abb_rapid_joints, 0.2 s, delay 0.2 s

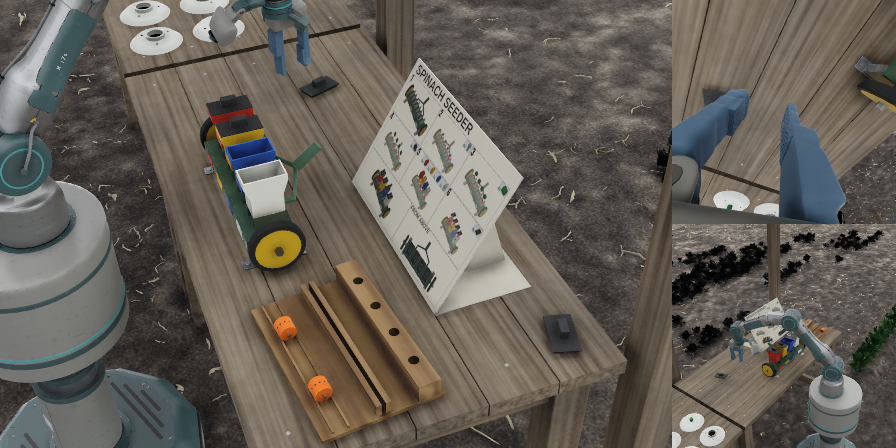R joints 3 36 78 0 66 -84, 659 -36 136, -1 0 -100, -99 15 1, 44. Torso joints 115. Base. Camera -400 -1503 1196, 48 60 -64, 75 -66 -5
MoveAbsJ [3.1,36.1,78.3,-0.2,65.9,-84.5], vmax, fine, tool0;
g_MoveTo 43.5;
Set_torso [114.7];
Set_base [0.0,0.0,0.0];

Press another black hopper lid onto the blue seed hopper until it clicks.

MoveAbsJ [0.3,51.0,58.3,0.0,70.4,-86.7], vmax, fine, tool0;
Set_base [0.0,0.1,0.0];
